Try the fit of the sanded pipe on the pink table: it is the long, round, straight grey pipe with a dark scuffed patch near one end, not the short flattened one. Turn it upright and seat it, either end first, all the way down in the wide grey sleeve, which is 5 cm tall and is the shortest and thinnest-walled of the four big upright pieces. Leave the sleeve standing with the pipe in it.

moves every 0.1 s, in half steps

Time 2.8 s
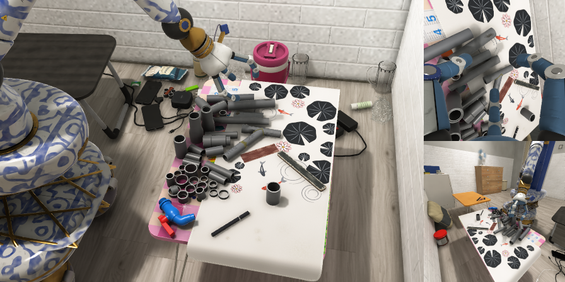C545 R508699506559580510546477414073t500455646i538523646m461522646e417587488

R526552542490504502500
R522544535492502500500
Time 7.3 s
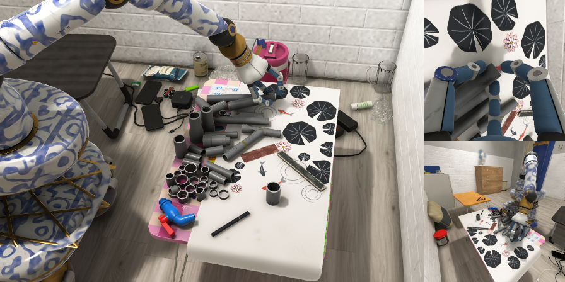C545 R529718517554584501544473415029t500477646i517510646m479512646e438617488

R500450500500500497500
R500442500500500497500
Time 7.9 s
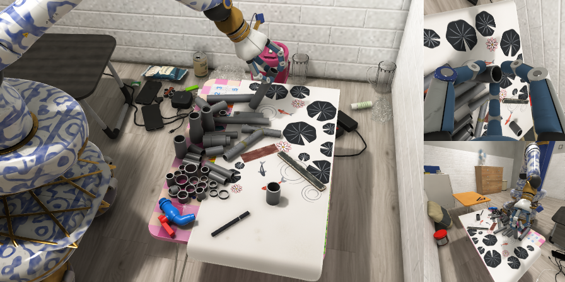C545 R529697517558582501543471414029t500477646i518510646m479512646e432604485

R500442500500500497500
R500446500500500497500
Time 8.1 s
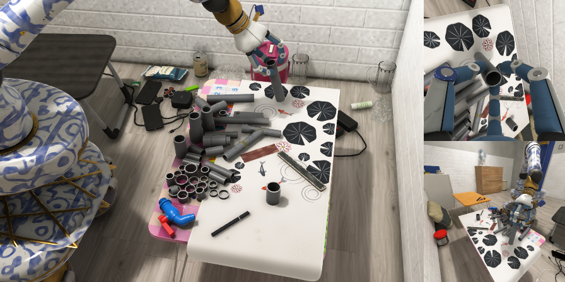C545 R529691517559581501543471415029t500477646i518510646m479512646e431601484

R500452500
R500458500499500499500
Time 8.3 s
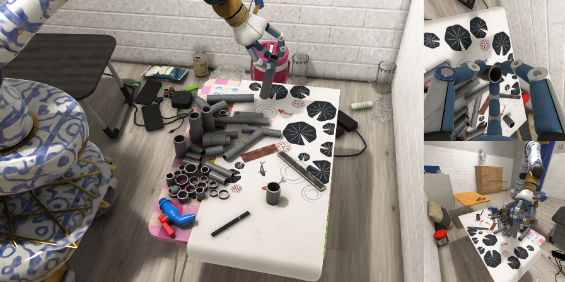C545 R529686517559581501542470414028t500478646i518510646m479512646e429598483

R500464500500500497500
R500472500
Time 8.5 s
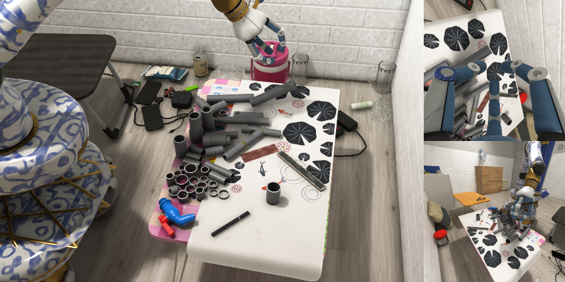C545 R529682517560580501542470414028t500478646i518510646m480512646e428596482

R500476500t500501500i499500500m501500500
R499484501t500503500m503498500
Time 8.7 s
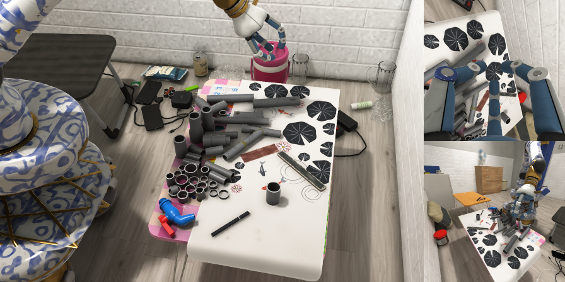C545 R529680517560580501542470414027t500478646i517510646m480512646e428595481

hold
Rm503498500
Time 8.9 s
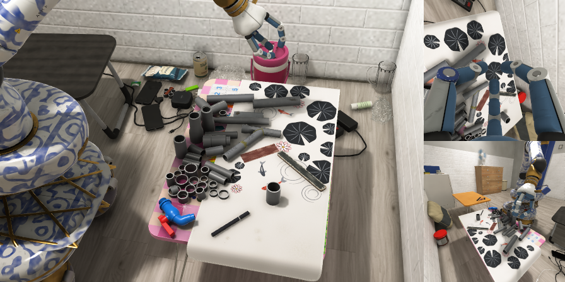C545 R529680517560580501542470414023t500481646i517510646m482510646e427595481

R500500500t500499500i498499500m499500500
R503508500t500498500i500500499m498501500
R508520500t500494500i505503500m495503500
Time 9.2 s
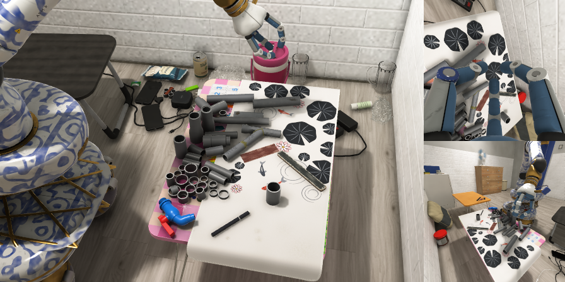C545 R529680517560580501542470414024t500480646i516509646m482510646e428595481

R516534501t500491500i509505500m493504500
R521542501t500492501i509506501m493504501
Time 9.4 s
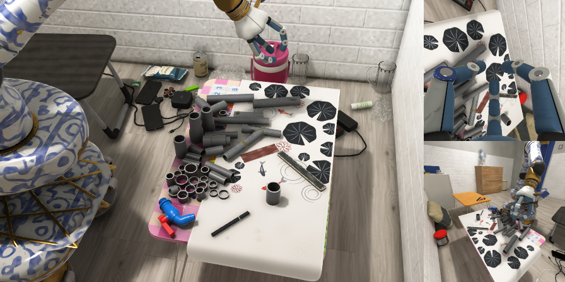C545 R531684517560580501542470414032t500475646i520511646m479512646e430598482

R524552501
R527560501501500501500t500498500
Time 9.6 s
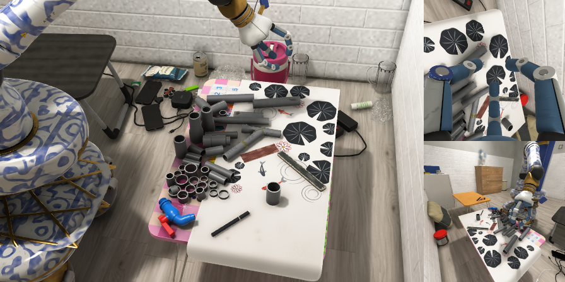C545 R533689517560580501542470414042t500471647i524515647m475514647e432602482

R531568499m499501500
R531570499i501500500
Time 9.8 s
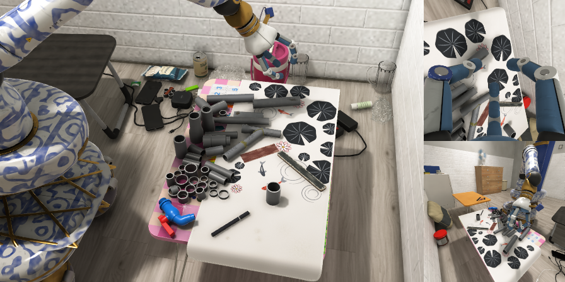C545 R537697517559581501542471414043t500470647i525515647m474515647e436609483

R530568501500500500500
R528564499
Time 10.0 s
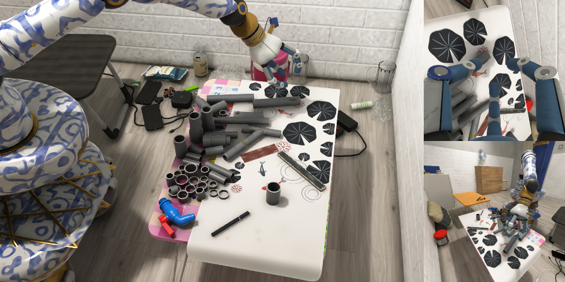C545 R540704518559581501543471414044t500470646i526515647m474515647e439617483

R525560499e519566509
R523554499e513560510
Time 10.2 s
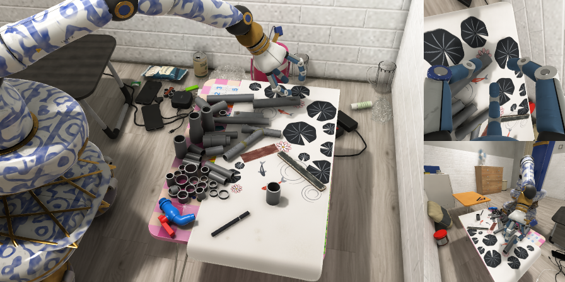C545 R543711518558581501543470414044t500470646i526515647m474515647e441624484

R518546501
R514540500
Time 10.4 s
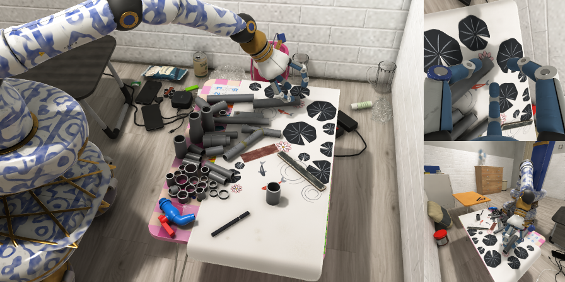C545 R545716518559581501543470415044t500470646i526515647m474515647e443631484

R511534500
R507528498
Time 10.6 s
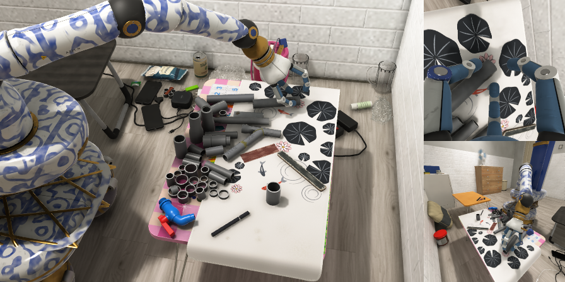C545 R546720518559581501543470415044t500470646i526515647m474515647e443635484

R504520498
R504516501
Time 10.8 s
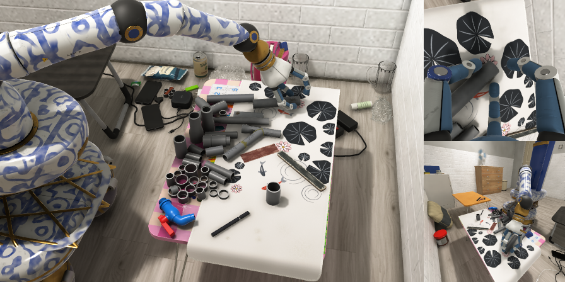C545 R547722518559581501543470415044t500470646i526515647m474515647e444638484

hold
R500502500
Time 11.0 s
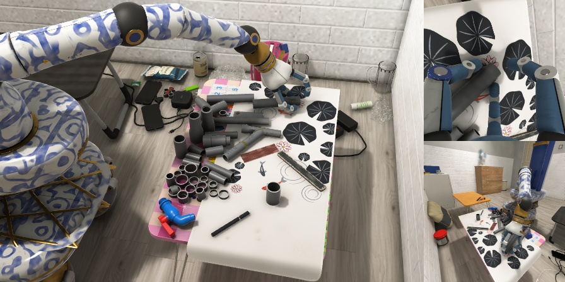C545 R547724518559581501543470415044t500470646i526515647m474515647e444640485

hold
hold
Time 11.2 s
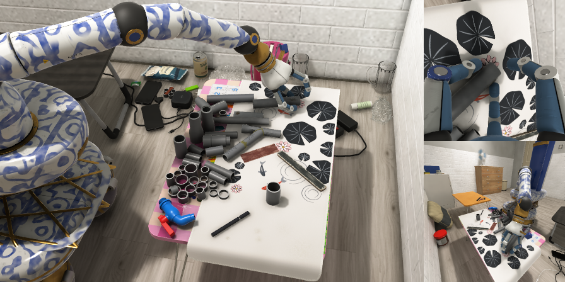C545 R547724518559581501543470415044t500470646i526515647m474515647e444639485

Rt500501500i499499500m501499500
Rt500506500i494496500m506497500
Rt500511500i489494500m510494500
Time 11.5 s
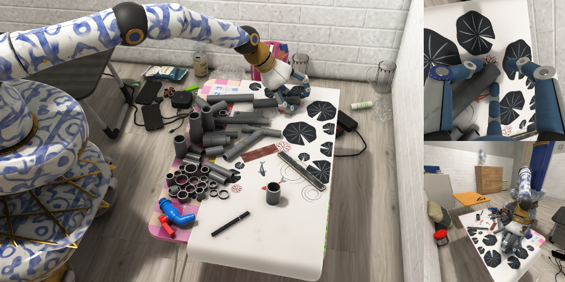C545 R547724518559581501543470415038t500473646i523513647m476514647e444639485

Rt500504500i497498499m503498499
Rt500501500i497499499m503498499
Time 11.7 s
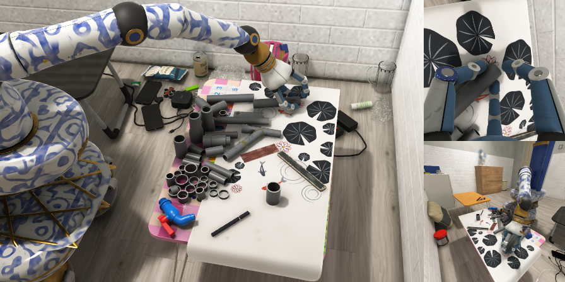C545 R547724518559581501543470415030t500477647i519511646m479512647e444639485

Rt500500499i500500499
Rt500503499i498499499m503498499
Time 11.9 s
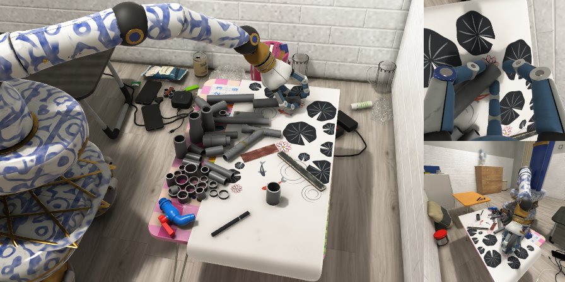C545 R547724518559581501543470415030t500476646i519511646m480512646e444639485

Ri498499500
Ri498499500
hold
